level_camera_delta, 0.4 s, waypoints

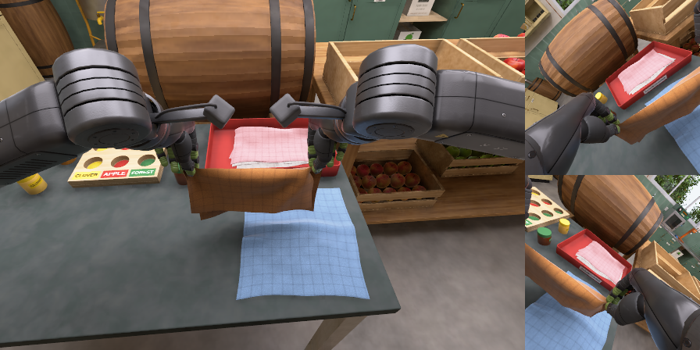R 97 324 330, -3 100 1, -10 -1 100, 0, tips 15 39 123, 18 53 125, 4 54 125, -12 48 122, -27 50 110. L -125 324 319, 3 100 1, 1 1 -100, 0, tips 16 -44 125, 21 -55 127, 2 -48 126, -13 -47 122, -28 -49 109. Base. Head -3 42. Camera 512, 0 73 68, 100 -1 0

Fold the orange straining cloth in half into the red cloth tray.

R501500500500500500500t505528486i501483493m500491495r500500500l500500500 L501500500500500500500t503467483i499524489m503508495r500499500l500499500
